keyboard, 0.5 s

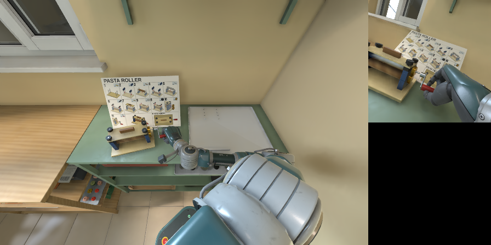R -109 546 361, -48 78 41, -22 -56 80, 4, tips 15 34 124, 15 61 125, 7 45 63, -10 43 56, -22 42 51. Base. Head -39 50. Camera 619, 0 77 64, 100 0 0

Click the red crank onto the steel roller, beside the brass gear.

> a6 f1 w1 x4
